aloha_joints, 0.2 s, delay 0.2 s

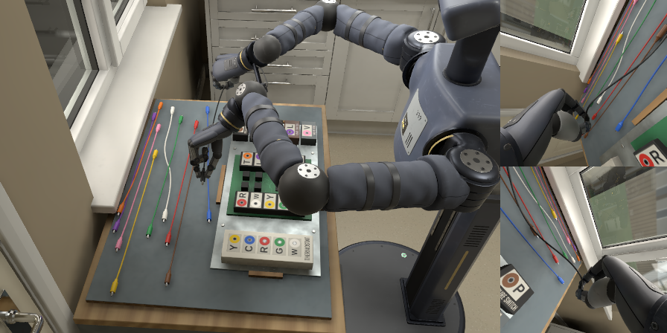R joints 86 47 -81 108 41 -88 39, 605 -255 146, 13 -49 -86, 98 18 5, 0, tips 15 37 124, 16 58 126, 7 45 63, -10 42 56, -22 42 51. L joints 97 19 -96 91 52 -96 57, 612 103 146, 2 50 -87, -100 6 1, 0, tips 15 -39 124, 16 -61 127, 6 -45 63, -10 -43 56, -22 -41 51. Torso joints 631. Base. Camera 445 889 977, 5 -70 -71, -100 -8 1
[1.697, 0.325, -1.669, 1.580, 0.907, -1.678, 0.987, 0.00, 0.015, -0.039, 0.124, 0.016, -0.061, 0.127, 0.006, -0.045, 0.063, -0.010, -0.043, 0.056, -0.022, -0.041, 0.051, 1.493, 0.812, -1.421, 1.878, 0.708, -1.544, 0.676, 0.00, 0.015, 0.037, 0.124, 0.016, 0.058, 0.126, 0.007, 0.045, 0.063, -0.010, 0.042, 0.056, -0.022, 0.042, 0.051, 0.631, 0.000, 0.000, 0.000]

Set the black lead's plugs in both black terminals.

[1.683, 0.443, -1.485, 1.772, 1.030, -1.653, 1.125, 0.00, 0.018, -0.054, 0.118, 0.019, -0.043, 0.121, 0.006, -0.045, 0.063, -0.010, -0.043, 0.056, -0.021, -0.041, 0.052, 1.482, 0.922, -1.254, 1.942, 0.947, -1.493, 0.762, 0.00, 0.017, 0.052, 0.119, 0.018, 0.043, 0.121, 0.006, 0.045, 0.063, -0.010, 0.043, 0.057, -0.022, 0.042, 0.051, 0.631, 0.000, 0.000, 0.000]
